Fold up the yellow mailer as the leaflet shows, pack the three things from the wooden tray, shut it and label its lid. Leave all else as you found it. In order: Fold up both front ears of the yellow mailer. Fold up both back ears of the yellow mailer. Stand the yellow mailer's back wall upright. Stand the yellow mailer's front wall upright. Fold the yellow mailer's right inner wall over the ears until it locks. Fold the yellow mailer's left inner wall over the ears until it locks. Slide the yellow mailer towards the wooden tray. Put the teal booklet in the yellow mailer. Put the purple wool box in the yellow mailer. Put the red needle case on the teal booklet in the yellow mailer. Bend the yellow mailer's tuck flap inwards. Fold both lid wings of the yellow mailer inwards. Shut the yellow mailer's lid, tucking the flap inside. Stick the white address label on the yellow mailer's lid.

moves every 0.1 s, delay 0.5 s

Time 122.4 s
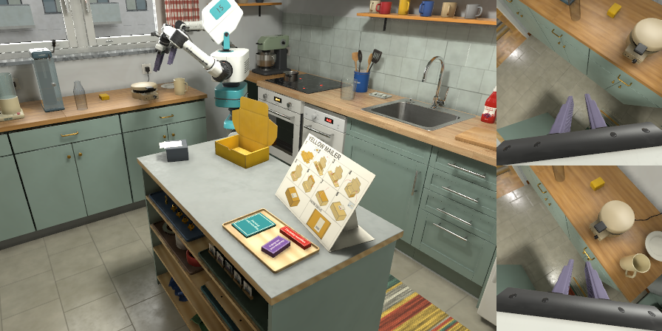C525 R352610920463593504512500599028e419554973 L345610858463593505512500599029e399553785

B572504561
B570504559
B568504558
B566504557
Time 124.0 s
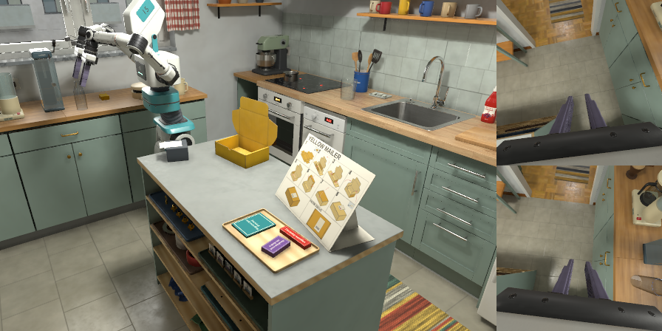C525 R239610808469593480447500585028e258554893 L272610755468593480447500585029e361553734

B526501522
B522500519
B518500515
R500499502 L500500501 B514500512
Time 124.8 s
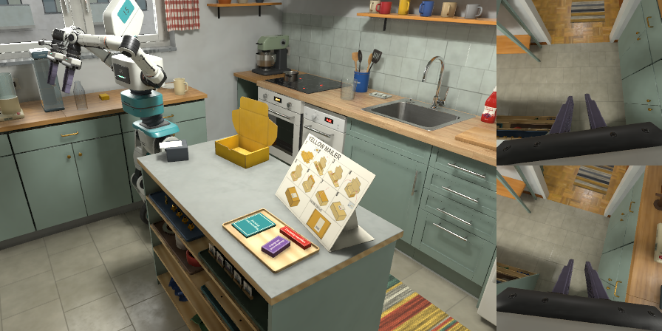C525 R224610770472593475433500575028e230554860 L266610724472593475433500575029e357553719

hold
hold
hold
hold
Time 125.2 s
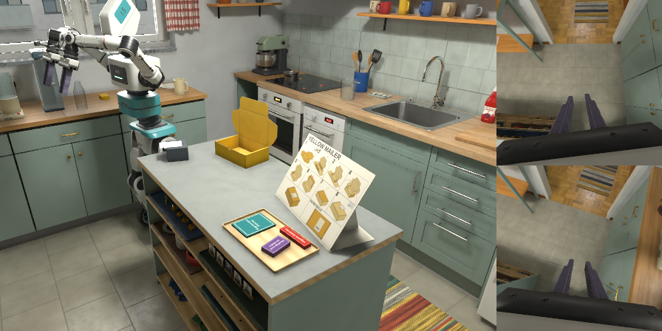C525 R223610766473593475432500573028e228555857 L265610720472593474432500573029e356553718

B503500502
B508500505
B512500508
B517500511
B521500514
B525501517
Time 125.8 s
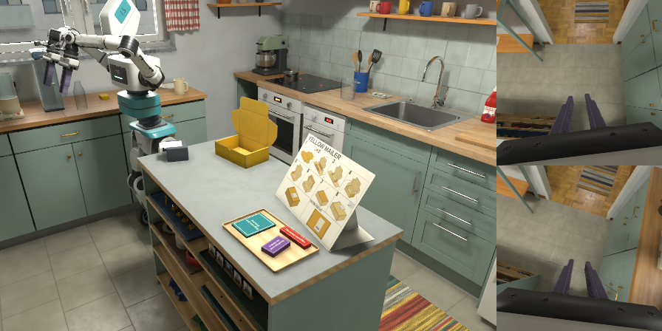C525 R223610766473593474432500573028e228555856 L265610720472593474432500573029e356553717

B529501520
R500500499 B533501523
B537501525
B541501528
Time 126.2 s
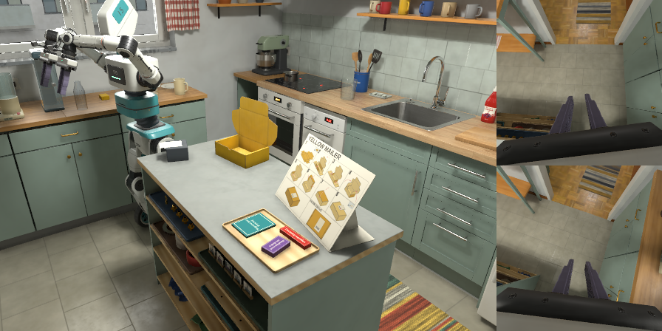C525 R220610759474593474430500571028e222555848 L264610714473593473430500571029e355553713

B545501530
B548501532
B552501535
L501500499 B555502537
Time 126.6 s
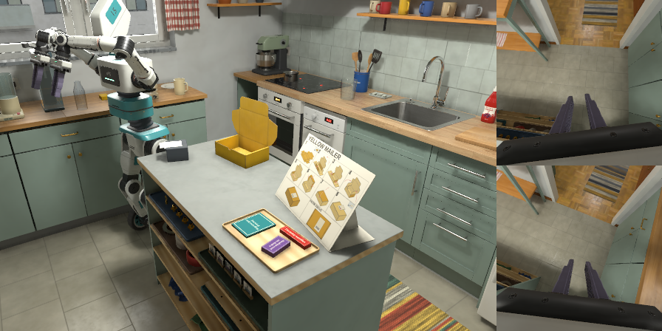C525 R216610742475593472425500567028e211554830 L262610700475593472425500567029e353553705

B558502539
B560502541
R501500499 B563503543
B565503544
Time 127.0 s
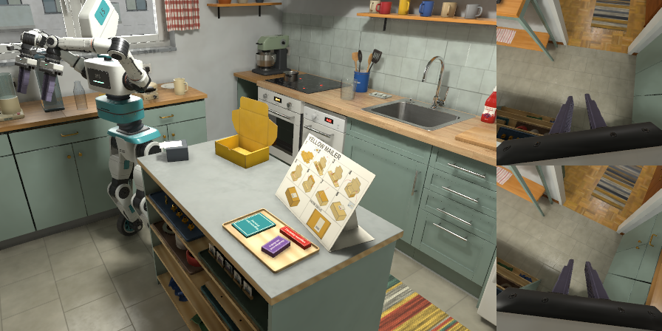C525 R210610717478593470419500559028e196554803 L260610679477593470420500559029e350553692

B567503545
B569503547
B571503548
B572503549
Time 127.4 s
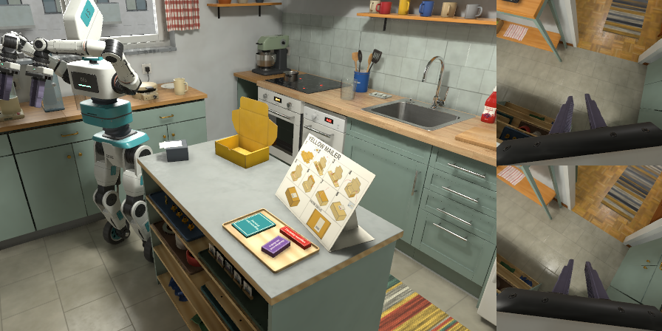C525 R207610683482593467413500549028e182554766 L261610652481593467413500549029e349553675

B573503549
B574503550
B575504551
B575504551
